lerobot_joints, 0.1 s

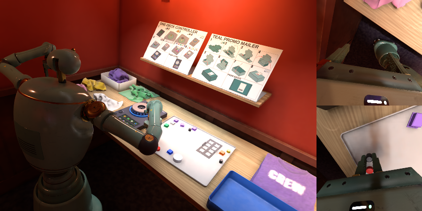R joints 130 104 -113 129 -133 119 -85, 331 -449 51, 0 -1 -100, 95 -32 0, 18. L joints 169 83 -130 122 164 -140 93, 366 399 199, 0 1 -100, 0 -100 -1, 110. Torso joints 231. Base. Camera -576 -835 826, 81 33 -49, 43 -90 11
{"right_j1.pos": 129.8, "right_j2.pos": 103.7, "right_j3.pos": -112.7, "right_j4.pos": 129.5, "right_j5.pos": -133.5, "right_j6.pos": 119.3, "right_j7.pos": -85.1, "right_grip.pos": 16, "left_j1.pos": 169.0, "left_j2.pos": 82.9, "left_j3.pos": -129.5, "left_j4.pos": 121.9, "left_j5.pos": 163.9, "left_j6.pos": -139.8, "left_j7.pos": 93.4, "left_grip.pos": 100, "t1.pos": 230.9, "forward.pos": 0.0, "left.pos": 0.0, "turn_left.pos": 0.0}

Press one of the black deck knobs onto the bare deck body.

{"right_j1.pos": 130.5, "right_j2.pos": 92.1, "right_j3.pos": -114.4, "right_j4.pos": 124.4, "right_j5.pos": -127.1, "right_j6.pos": 114.2, "right_j7.pos": -76.7, "right_grip.pos": 0, "left_j1.pos": 169.1, "left_j2.pos": 83.0, "left_j3.pos": -129.5, "left_j4.pos": 121.9, "left_j5.pos": 164.0, "left_j6.pos": -139.8, "left_j7.pos": 93.4, "left_grip.pos": 100, "t1.pos": 230.9, "forward.pos": 0.1, "left.pos": 0.2, "turn_left.pos": 0.0}
